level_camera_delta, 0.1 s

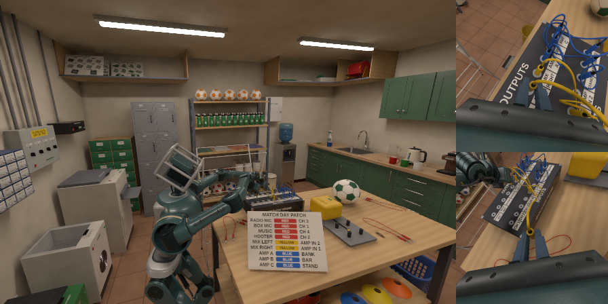R 191 588 1224, 42 71 56, 79 1 -61, 13. L 343 719 1560, 58 73 35, 52 -1 -85, 13. Base. Camera 862, 0 23 97, 100 1 0

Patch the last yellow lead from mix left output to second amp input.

R500500500500500500487 L500502500500500500487 B500500500
